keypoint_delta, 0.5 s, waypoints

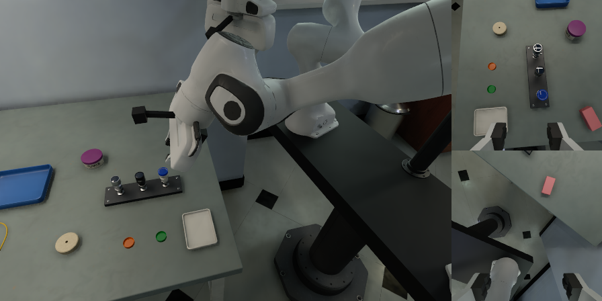R 35 302 675, -2 100 -7, -77 3 64, 80. L -116 415 417, -49 87 -8, -17 -1 98, 45. Camera 606, 2 71 71, 100 -3 0

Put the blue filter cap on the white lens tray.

R500500500500500500500500500 L472566536475484492477484492
